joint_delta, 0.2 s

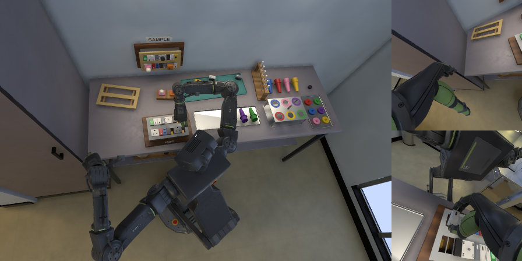R joints 110 45 -99 105 142 -95 -78, 320 -161 132, -9 -14 -99, -81 59 -1, 39, tips 15 19 124, 24 73 126, 6 74 125, -10 42 56, -22 42 51. L joints 34 116 11 118 116 -84 30, 303 358 305, 0 0 -100, -100 0 0, 96, tips 15 12 123, 21 -106 124, 4 -106 125, -13 -107 122, -28 -104 102. Torso joints 333. Base. Camera -131 301 1377, 26 -35 -90, -63 -77 11

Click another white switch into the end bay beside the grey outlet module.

R473473498519481501460485t505546480i497473492m499476491r500499501l500500500 L500500500501500500501500 B500500500
